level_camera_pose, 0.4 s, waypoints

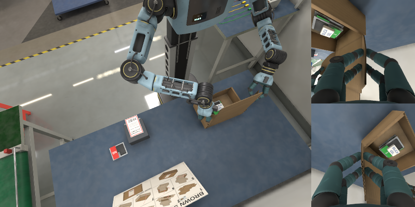R 203 827 279, 23 97 -11, 41 1 91, 0, tips 19 -8 131, 19 6 130, -19 9 130, -19 -5 130. L 467 845 383, -30 68 -67, 91 0 -42, 0, tips 19 9 130, 19 -5 130, -19 -8 130, -19 6 130. Base. Camera 1811, -6 92 40, 100 7 0
R551707320523597489541501591000t500500500i500500500m500500500r500500500 L617711346470568433591500458000t500500500i500500500m500500500r500500500 B500500500

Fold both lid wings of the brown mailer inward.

R555707325512596474589501545000t500511495i500485492m500484493r500513493 L609711347519565427597500525000t500489495i500517491m500512494r500486493
